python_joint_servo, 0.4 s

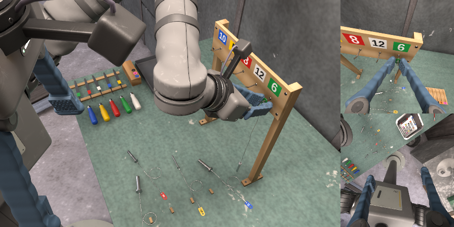R joints 137 16 -84 90 -93 134 -170, 340 0 1346, 0 0 -100, 41 -91 0, 124. L joints 135 45 -131 127 -156 118 -98, 540 357 1141, 55 60 -58, 74 -67 0, 11. Camera 511 -100 1599, -24 60 -76, 93 37 -1
right.servo_j([2.394, 0.272, -1.467, 1.564, -1.615, 2.337, -2.972])
right.gripper.move(0.124)
left.servo_j([2.351, 0.781, -2.281, 2.208, -2.723, 2.052, -1.715])
left.gripper.move(0.011)

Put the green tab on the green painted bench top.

left.servo_j([2.360, 0.764, -2.271, 2.228, -2.711, 2.075, -1.702])
left.gripper.move(0.000)
